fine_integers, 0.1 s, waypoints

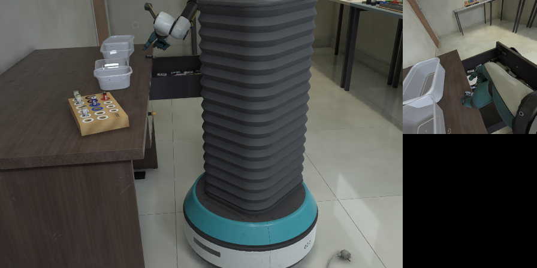R 34 -529 785, 19 -72 -67, -97 -23 -4, 32, tips 15 14 124, 15 79 126, 6 44 74, -10 40 66, -21 40 59. Base. Camera 1106 797 1141, -65 -63 -42, -68 73 -3
3429,-52896,78511,19459,-15687,9039,3236,1528,1399,12450,1493,7909,12559,607,4359,7420,-983,4033,6599,-2128,3953,5898,0,0,0

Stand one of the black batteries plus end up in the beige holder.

3084,-51086,76820,18639,-14662,9760,3325,1532,1409,12451,1482,8010,12547,580,4327,7281,-985,4034,6604,-2134,3881,5966,-6,14,3
